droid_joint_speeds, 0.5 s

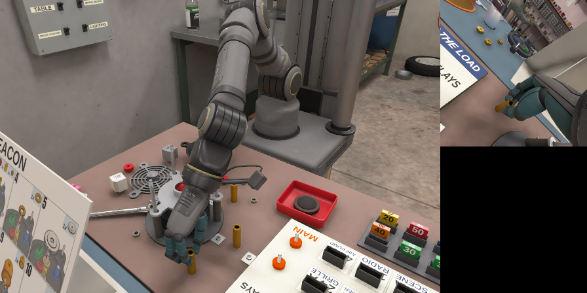R joints 1 39 29 81 -51 37 52, 611 168 45, 0 0 -100, 100 0 0, 10, tips 13 25 105, 20 47 106, 5 47 106. Torso joints 487. Base. Camera 852 441 470, -65 -55 -52, -64 77 -2

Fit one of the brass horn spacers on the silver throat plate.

[0.00, 0.00, 0.00, 0.00, 0.00, 0.00, 0.00, 1.00, 0.002, 0.020, -0.007, -0.002, -0.006, -0.003, 0.000, -0.006, -0.005, 0.000, 0.000, 0.000, 0.000]
